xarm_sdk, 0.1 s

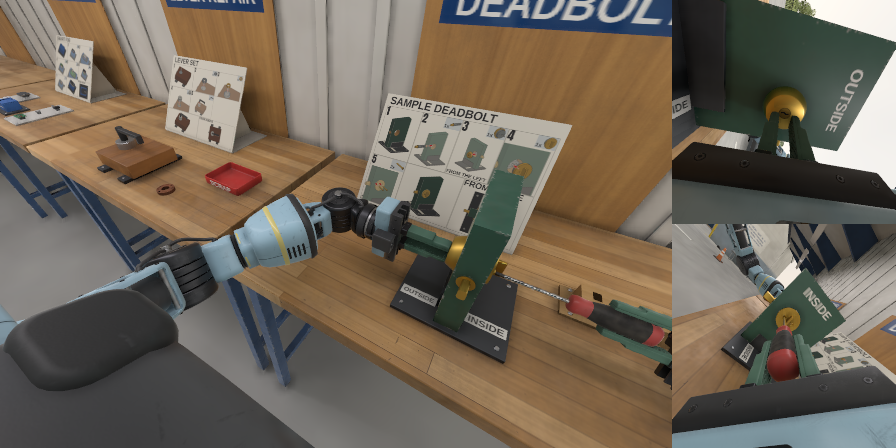R 549 -181 137, -1 100 2, 51 -1 86, 29. L 557 63 141, -2 -100 0, 0 0 100, 15. Base. Camera 172 45 491, 65 39 -65, 52 -86 0
right.set_servo_cartesian([549.4, -181.5, 137.4, 88.9, -30.5, -179.1])
right.set_gripper_position(223)
left.set_servo_cartesian([556.7, 62.8, 140.7, 89.9, 0.0, -1.2])
left.set_gripper_position(119)
base.move(0.0, 0.0, 0.0)

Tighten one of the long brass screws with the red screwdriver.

right.set_servo_cartesian([549.8, -176.5, 137.4, 88.4, -38.8, -178.8])
right.set_gripper_position(0)
left.set_servo_cartesian([555.5, 55.1, 140.7, 89.8, 0.0, -1.5])
left.set_gripper_position(120)
